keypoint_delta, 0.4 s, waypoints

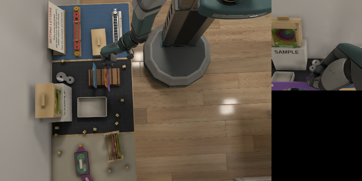R -126 1133 250, -17 78 -60, -96 1 29, 0, tips 15 40 124, 18 51 126, 6 44 63. Base. Camera 1398, 1 99 12, 100 -1 0

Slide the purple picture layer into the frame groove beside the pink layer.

R483514347532496494530496486t503513495i501487495m500500500 B500500500
